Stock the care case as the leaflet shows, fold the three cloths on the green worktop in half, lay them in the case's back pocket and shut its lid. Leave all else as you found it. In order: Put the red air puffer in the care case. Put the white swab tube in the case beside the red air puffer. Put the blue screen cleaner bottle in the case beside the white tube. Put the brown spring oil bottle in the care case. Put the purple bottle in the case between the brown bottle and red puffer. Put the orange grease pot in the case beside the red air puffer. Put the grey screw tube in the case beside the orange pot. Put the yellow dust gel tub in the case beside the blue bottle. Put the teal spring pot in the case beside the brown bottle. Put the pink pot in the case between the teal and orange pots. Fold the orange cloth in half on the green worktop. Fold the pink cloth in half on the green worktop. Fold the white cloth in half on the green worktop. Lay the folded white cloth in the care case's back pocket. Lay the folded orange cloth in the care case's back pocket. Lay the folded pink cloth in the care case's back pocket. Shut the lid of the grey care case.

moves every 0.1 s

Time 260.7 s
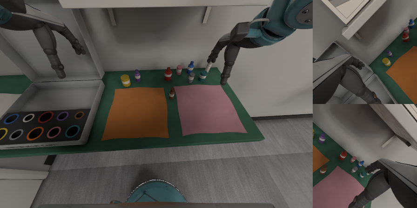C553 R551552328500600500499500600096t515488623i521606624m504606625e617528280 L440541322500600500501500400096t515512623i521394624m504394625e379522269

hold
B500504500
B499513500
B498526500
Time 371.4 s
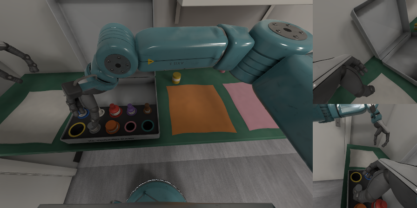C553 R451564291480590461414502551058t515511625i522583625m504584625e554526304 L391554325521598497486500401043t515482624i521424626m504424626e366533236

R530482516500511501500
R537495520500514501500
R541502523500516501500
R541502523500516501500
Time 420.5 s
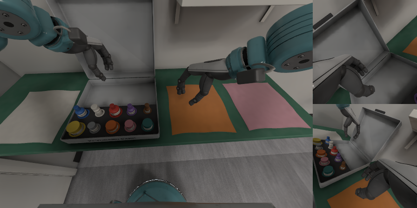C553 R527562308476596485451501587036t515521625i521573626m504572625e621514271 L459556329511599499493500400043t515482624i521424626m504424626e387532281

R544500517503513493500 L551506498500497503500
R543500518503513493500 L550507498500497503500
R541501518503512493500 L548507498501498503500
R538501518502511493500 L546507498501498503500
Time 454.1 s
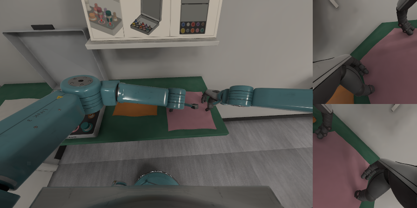C553 R569618339500600500496500600041t515515624i521567625m504576625e624539275 L520618337500600501505501400039t515481625i521430626m504423626e448557304

Ri500495500 Lt500494500i500507500
Ri500494500 Lt500494500i500502499
Rt501502500i500498499 L500504499t500493500
R500504498t501510499i500493498m500497500 Lt500493500
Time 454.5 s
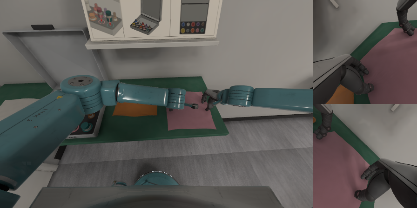C553 R569618339500600501496499600040t515516624i521566626m504575625e624539275 L520618337500600501505501400033t514476625i522432626m504424626e448557304

Rt501518497i500488496m500494499 Lt501493500
Rt502523495i499486495m500492498 L499503501t501492499
Rt502518496i499489497m500491498 Lt502490497i499505499m500504499
Rt501511497i500493498m500491498 Lt502482494i499510497m500507498
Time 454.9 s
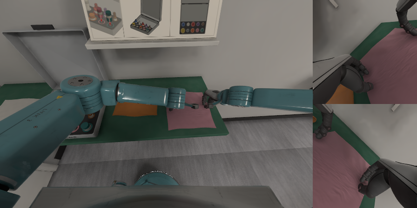C553 R569618339500600501496499600009t516537620i520551621m504571624e624539275 L520618336500600500504500400028t515472625i521434625m504424625e448557304

Ri500495499m500493499 Lt503477492i499514496m500509498
Rt498491504i501507504m500499502 Lt502484495i500510497
R500503499t499493504i500505504m500499502 L500502499t501492497
Rt499496504i500503503m500503502 Li500505499m500504500
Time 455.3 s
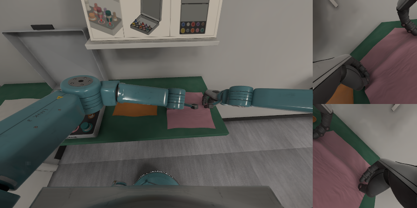C553 R569618339500600501496499600010t516535623i521553624m504566624e624539275 L519618337500600501505501400001t517454620i521444623m504431624e448557304

Rt500501502i500498501 Lt500495498
R500501501500500500500t500502501i500497501 L500500500t499510505i500497503m500502502
Rt500504500i500496500 Lt499508505i500498502m500498501
Rt500505500i500495499 L500501500t499506504i500500502
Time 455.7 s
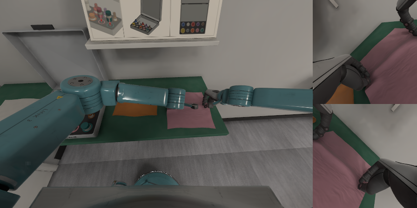C553 R569618339500600501496499600009t515536625i521551626m504568625e624539275 L519618337500600501504501400008t516460623i521442625m504432625e448557304

Lt500499501i500503500
Rt500507498i500495498m500497499 Lt500497500i500504500
R501502501t501515494i499490496m501493498 Lt500496500i500506500
R501501501t502517493i499490495 Lt500508500i500494499m500507500
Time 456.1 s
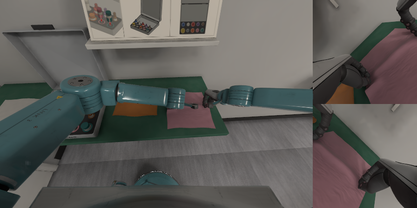C553 R569618339500600500496500600003t515539624i521547625m504566625e624539275 L519618337500600501505501400006t515458624i521444626m504430625e448557304

R501498501t501504498i500502500m500501500 L500499500t500516500i500485499m500502500
R501494500t501483501i501521502m500513501 L500495499t500521500i500477498m500495500
R501491499501500500500t501472501i501530501m500518501 L500491500501500500500t500523500i500477499m500486500
R501492499t500473501i499525501m500515501 L500491500t500518500i500486500m500485500
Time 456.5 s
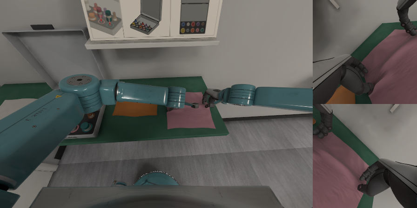C553 R569615339500600501496499600027t515527625i522565626m504575625e625538274 L519616337500600501505501400038t515478624i521423624m504427625e448556304

R501494500t500484500i499517499 L501494500t500511500i500494501m500491500
Ri499508499 L501497500t500504500
R500499500 L500499500
hold
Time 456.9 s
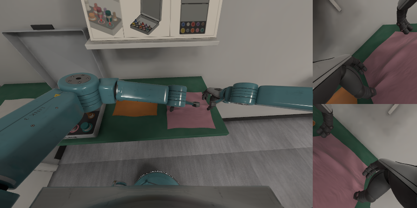C553 R570614339500600501496499600056t515511625i521582625m504582626e625537273 L519614337500600501505501400056t515489624i521417625m504418625e448555305

hold
R500500500 L500500500
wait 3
R500500499t500505500i500497500m500496500 L500500498t500496500i500503500m500503500
R500500498i500498500m500499500 L501500496i500502500m500501500
R500502496t501511499i500494499m500497499 L501500493t500490499i500506499m500503499
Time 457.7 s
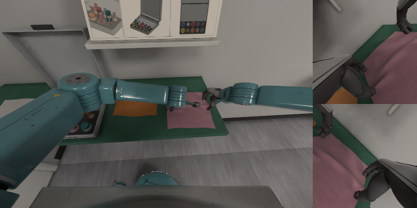C553 R570614338500600501496499600051t515514625i521580625m504580626e625537273 L520614336500600501505501400052t515486624i521419625m504420625e448555305

R500504495500500501500t500501500i500499500m500499500 L501500490t500499500i500501500m501500500
R500505497t500507499i500495499m500496499 L501503490t500493500i500505500m500503500
R500506498t500497500i500500501m500498500 L501506492t500503500i500500501m500502500
R500506499t500497500m500499500 L501507495
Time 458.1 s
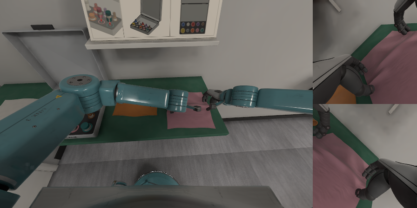C553 R569616337499600501496499600041t515520624i521576625m504577625e626538272 L520615332500600501505501400043t515480624i521423625m504422625e448557304

R500504500 L501506498i500499500
R500502500 L500505500
R500502500 L500503500
hold
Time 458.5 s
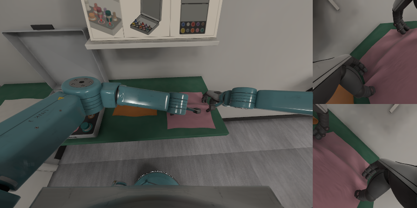C553 R570617337499600501496499600046t515516624i521578626m504578625e626539272 L520617331500600501505501400047t515484624i521422625m504422625e448558304

L500501500
hold
hold
hold
R500501500 L500501500
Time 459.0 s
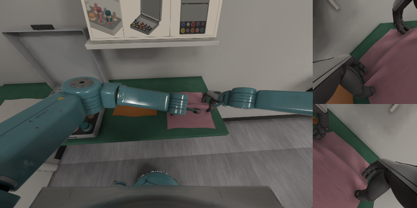C553 R570617337499600501496499600046t515516624i521578626m504578625e625539272 L520617331500600501505501400047t515484624i521422625m504422625e448558304

R500503500 L500502500
R500504500 L500503500
R500503500 L500503500
R500504500 L500504500
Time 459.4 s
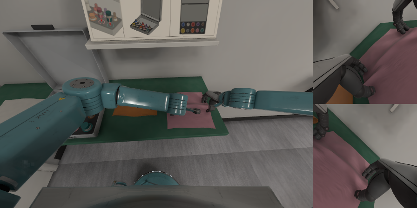C553 R570618337499600501496499600047t515516624i521577626m504578625e625539273 L520618332500600501505501400047t515484624i521422625m504422625e449559304

Lt500500501
hold
Ri500501499
hold
R500503499t500500501 L500503500
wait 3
Rt501505500i500496501m500495501 Lt500495500i500505500m500504501
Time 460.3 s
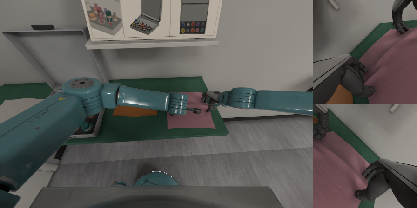C553 R569618337499600501496499600047t515516625i521578625m504578625e625539273 L520618332500600501505501400047t515484625i521422625m504422625e449559304

Rm500495500
Rt501505500i500495500m500495500 Li500505500m500505500
Rt501506500i500494500m500494500 Lt501494500i500505500m500506500
Ri500494500 Li500505500
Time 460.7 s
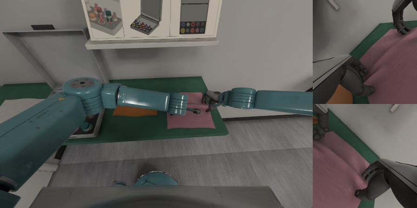C553 R569618337499600501496499600039t515518625i521573625m504572625e625539273 L520618331500600501505501400040t514483625i521428625m504427626e449559304

Rt501501500i500495500m500495500 Lt501498500i500505500m500506500
Ri500494500m500494500 Li500505500m500506499
Ri500494500m500494500 Li500505500m500506499
Ri500494500m500494500 L499503501i500505500m500506500
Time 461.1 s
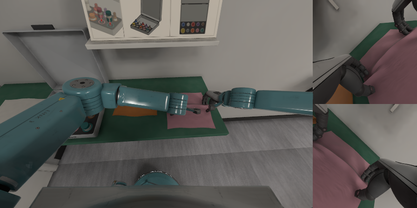C553 R569617337499600501496499600034t515517625i521565626m504566626e625539273 L520618331500600501504501400034t515483625i521435625m504433625e449558304

Ri500494499m500494499 Li500505500m500505500
Ri500494499m500493499 Li500506500m500505500
Ri500495500m500494499 Li500506500m500506500
Ri500496500m500495500 Li500506500m500505500
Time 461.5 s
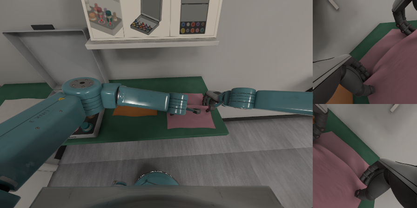C553 R569618337499600501496499600026t515517625i521558625m504559625e625539273 L520618331500600501505501400028t515483625i521441626m504439625e448558304

Ri500496500m500495500 Li500506500m500505500
Ri500495500m500495500 L500504501i500507499m500506499
Ri500495500m500495500 L500504500i500508499m500506500
Ri500495500m500495500 L500503499500501501500i500505499m500505500
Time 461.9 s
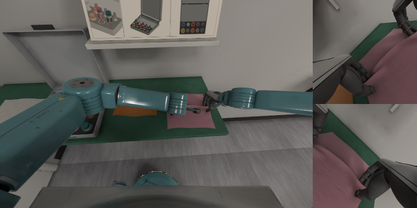C553 R569617337499600501496498600022t515517625i521554626m504553625e625539273 L520618332500600501505501400022t515483625i521447626m504446625e449558304

Ri500495499m500495500 Li500501499m500505500
Ri500495499m500495500 Li500500499m500506499
R500504500t501515498i499495498m500498499 L500504501t500493499i500501500m500501499
Rt502523495i499491496m500496497 Lt501485498i500506498m500502499
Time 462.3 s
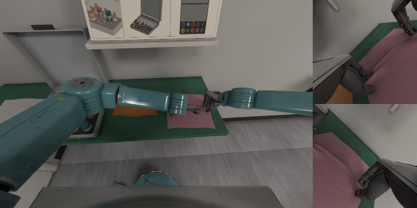C553 R569618337499600501496499600015t514518625i521548625m504547625e625539273 L520618332500600501504501400015t515482625i521453625m504451625e449558304

Rt503530493i498488494m500494496 L499503501t502477495i499511495m501504497
Ri499491496 L499503502t502473493i498513494m501506497
R501504500m501495498 Lt502478494m501506498
Rt500518494m501495498 Lm500505499
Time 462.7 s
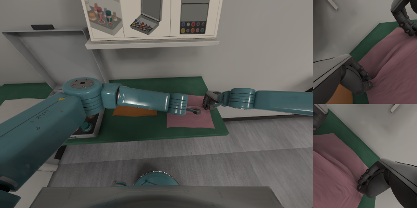C553 R569618337499600502496498600000t517531623i523543623m504545624e625539273 L520618331500600501504501400000t516471623i521458623m505455623e449559304

Rt500520494i496491496m501494498 Lt502480495
L500503501t502480494m500505498
Lt501479494
Rt501521493 L500504501
hold
R501504499 L500503501t502479493
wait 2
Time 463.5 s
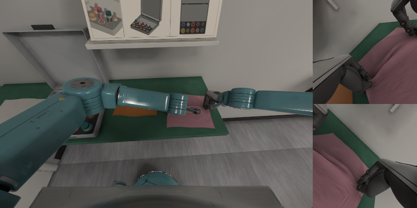C553 R569617337499600502496498600000t517531624i523543623m505545625e625539273 L520618331500600501504501400000t516470624i522457623m504456624e449559304

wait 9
Rt500518494i497494497m500498498
Rt499505498i498509502m499512501
Rt498490500i500525503m499524502
Rt498484501i499532502m500526502
R501502501t499481501i499529500m500520500
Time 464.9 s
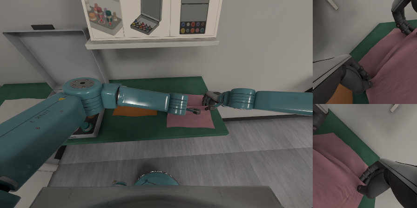C553 R569618337499600502496498600020t516527623i522561625m504563625e625539273 L520618332500600501504501400000t516470624i522457623m504456624e449559304

Rt499484501i498524499m500520500
Rt499487500m500516499
Rt499488500i499504500m500513499
Ri500502501m500508500
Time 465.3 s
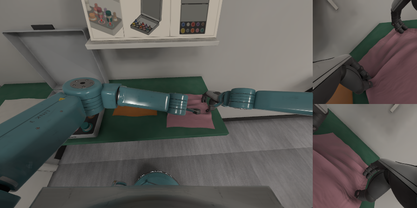C553 R569618337499600502496498600051t515515624i520581624m504581624e625539273 L520618332500600501504501400000t516470624i522457623m504456624e449559304

Rt500492500i500500501
Rt500505500i501499500m500502501
R501502500t501516499i501494500m500496501
Rt502524497i500489499m500493500
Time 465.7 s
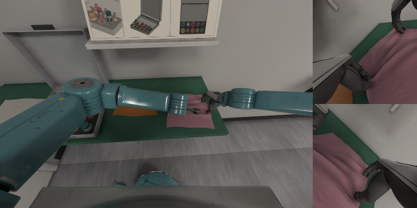C553 R569618337499600501496499600052t515514624i521579625m504583624e625539273 L520618332500600501504501400000t516470624i522457623m504456624e449559304

Rt502524496i500488499m500492500
Rt501514498m500494500
Rt500503500i500497500m500495500
R500502500t498480503i500510501m500501501
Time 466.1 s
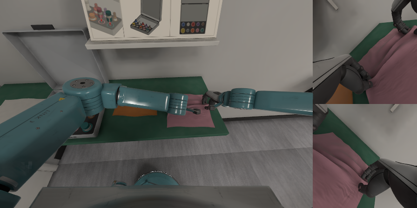C553 R570618337500600502496498600021t517536621i521567624m504576624e625539273 L520618331500600501504501400000t516470624i522457623m504456624e449559304

Rt499480503
R500502500500500500500t499484502
Rt500488501m499503501
Rt500489501
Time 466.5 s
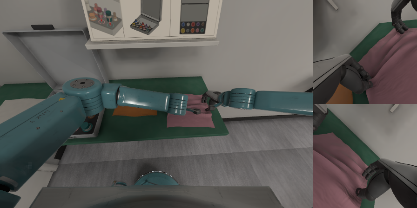C553 R569618337500600502496498600041t515522623i521577625m504577625e625539273 L520618331500600501504501400000t516470624i522457623m504456624e449559304

Rt500489501
Rt500489501
Rm500502500
R500500500t500490501
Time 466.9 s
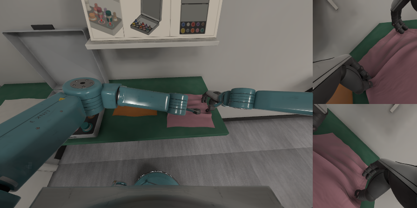C553 R569618337499600502496498600046t515516624i521577625m504578625e625539273 L520618331500600501504501400000t516470624i522457623m504456624e449559304

Ri500501501
R501498499
R501493499499500500500t499498500m501499500
R500490498t500503500
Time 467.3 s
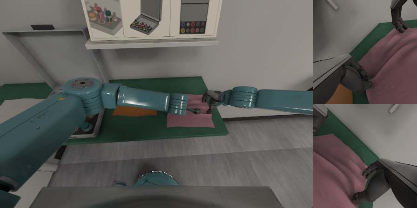C553 R569616337500600501496499600055t515508625i521578626m504579625e626539272 L520618331500600501504501400000t516470624i522457623m504456624e449559304

R500491494499500499500t500506500m500499500
R501494489t500507500
R501498487
R501501488
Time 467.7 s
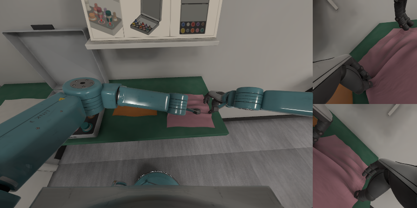C553 R570613332500600500496500600048t515515625i521578626m504578625e627538270 L520618331500600501504501400000t516470624i522457623m504456624e449559304

R500506491
R500509495
R500509498
R500508500
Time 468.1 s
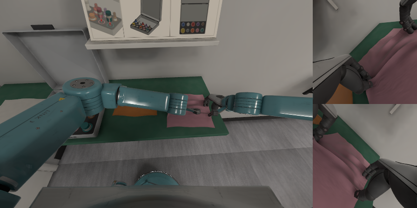C553 R570616330500600500496500600048t515516625i521578626m504578625e628539269 L520618331500600501504501400000t516470624i522457623m504456624e449559304

R500506500
R500503500
hold
Rt500500499i500499499
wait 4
R500501501
R501502501
hold
hold
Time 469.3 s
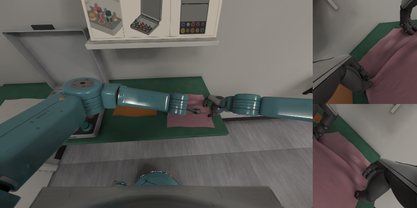C553 R570618330500600500495500600047t515515624i521577625m504578625e628540269 L520618331500600501504501400000t516470624i522457623m504456624e449559304

Rm501500500
Rt500501501
R500503501
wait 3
Rm499500500
R501503500t501502500
hold
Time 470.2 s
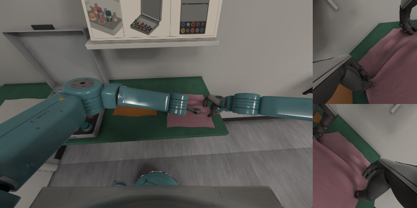C553 R570618330500600500495500600048t515515625i521577625m504578625e628540269 L520618332500600501504501400000t516470624i522457623m504456624e449559304

hold
Rt501503500m500500501
hold
Rt501503499
hold
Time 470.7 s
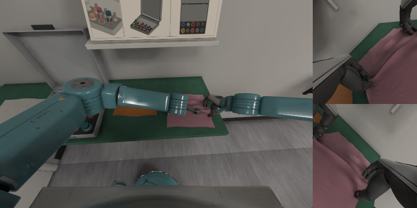C553 R570618330500600500495500600047t515516624i521577625m504577626e628540269 L520618332500600501504501400000t516470624i522457623m504456624e449559304

Rm500501500
hold
Rt500501500
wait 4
Rt500505500i500496500m500495500
R501504500
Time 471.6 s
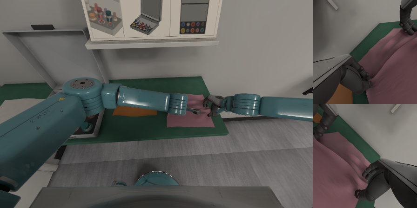C553 R570618330500600500495500600044t515517624i521576625m504577625e628540269 L520618331500600501504501400000t516470624i522457623m504456624e449559304

Ri500496500
Rt499500500i500496500m500495500
Ri500496500m500495500
Ri500496500m500499500
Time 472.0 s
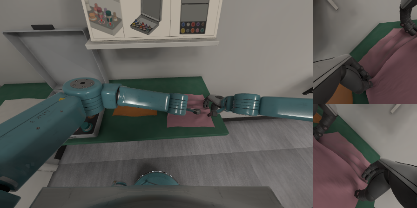C553 R570618330500600501495499600041t515516624i521570625m504574626e628540269 L520618331500600501504501400000t516470624i522457623m504456624e449559304

Rt500501500i500496500
Rt500501500i500496500
Ri500496500
Ri500496500
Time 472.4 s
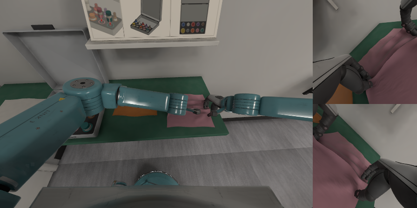C553 R570618330500600501495499600039t515517624i521566625m504575625e628540269 L520618332500600501504501400000t516470624i522457623m504456624e449559304

Ri500496500
Ri500496500
Ri500496500
Ri500496500
Ri500495500
Ri500494500
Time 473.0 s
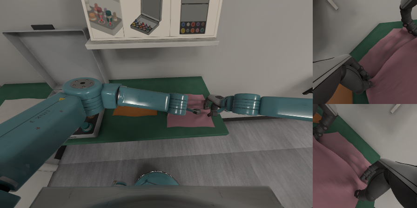C553 R570618330500600501495499600037t515516624i521561626m504575625e628540269 L520618332500600501504501400000t516470624i522457623m504456624e449559304

Rt500503500i500498499m500499500
Rt500512499i500493497m500496499
R500505498t501520496i499488495m500493498
R501505499t502523495i499487495m500493498
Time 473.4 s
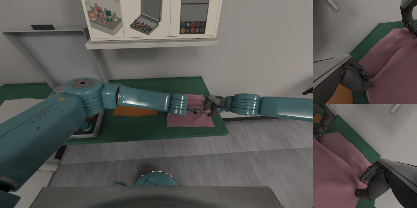C553 R570618330500600500495500600027t515520624i521554623m504570624e628540269 L520618332500600501504501400000t516469624i522457623m504456624e449559304

R501504501t502522495i499491497m500495499
Ri500494498m500496499
Rt501512497i500494499m500496500
Rt501512497m500496500
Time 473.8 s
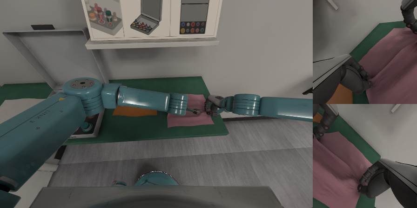C553 R570618330500600500495500600009t516532622i520548622m504564623e628540269 L520618332500600501504501400000t516469624i522457623m504456624e449559304

Rt501514496i499493498m500496500
Rt501515495i499491497m500496499
R501504501t501516495i499490497m500496499
Rt501517495i500490497m500497500
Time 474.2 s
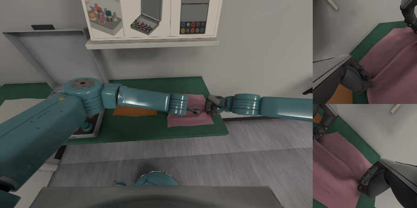C553 R570618330500600500495500600006t515532623i519547623m504560623e628540269 L520618332500600501504501400000t516469624i522457623m505457623e449559304

Ri500490496m500497500
R502504500t502519494i500490496m500497500
Rt502520494i500489496
Rm500498500
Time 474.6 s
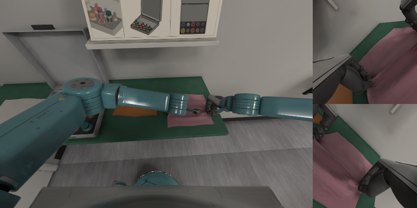C553 R570618330500600500496500600000t514537622i518545623m504556623e628540269 L520618332500600501504501400000t516469624i522457623m505457623e449559304

Rt503516495i501489495m500498500
Rt503517495m500497500
hold
Rt505517494m500498500
